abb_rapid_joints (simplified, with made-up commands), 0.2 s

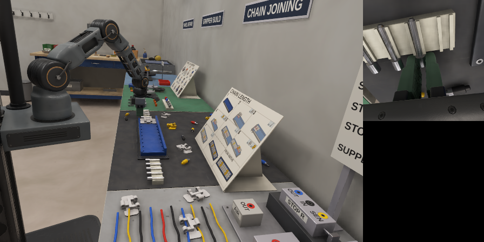R joints -24 50 93 0 37 44, 512 197 25, 0 0 -100, -35 -94 0, 10. Torso joints 581. Base. Camera 7 -1018 456, 52 79 -33, 85 -52 8
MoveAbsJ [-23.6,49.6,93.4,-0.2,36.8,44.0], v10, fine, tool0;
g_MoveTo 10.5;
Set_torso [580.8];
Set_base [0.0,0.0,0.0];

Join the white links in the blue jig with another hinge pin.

MoveAbsJ [-23.7,48.6,93.9,-0.2,37.2,44.1], v30, fine, tool0;
g_MoveTo 0.5;
